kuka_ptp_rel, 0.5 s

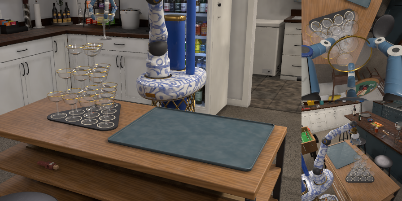R joints -33 29 -73 53 40 103 -7, 548 -17 479, 25 6 -97, 94 -25 22, 72, tips 0 -45 146, 37 21 146, -39 21 146. Torso joints 589. Base. Camera 1932 956 633, -84 -45 -31, -47 88 -2

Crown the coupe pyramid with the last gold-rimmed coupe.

PTP_REL {A1 15.67, A2 3.10, A3 4.84, A4 -5.16, A5 3.30, A6 1.41, A7 -6.03}
GRIP(57.5)
